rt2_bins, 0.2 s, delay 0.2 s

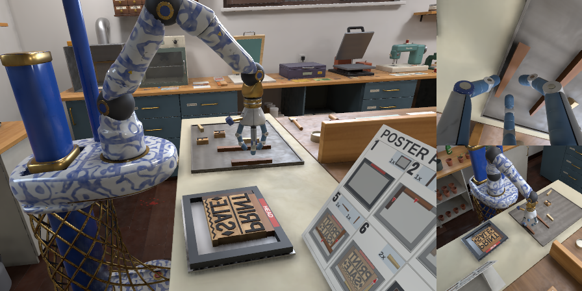R 495 -10 69, 0 -1 -100, 13 99 0, 38, tips 0 -27 147, 24 14 147, -24 14 147. Base. Camera 298 -879 452, 8 92 -39, 99 -11 -4

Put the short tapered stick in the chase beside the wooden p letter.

0 128 128 127 128 128 128 186 128 128 128 128 128 128 128 128 128 128 128 128
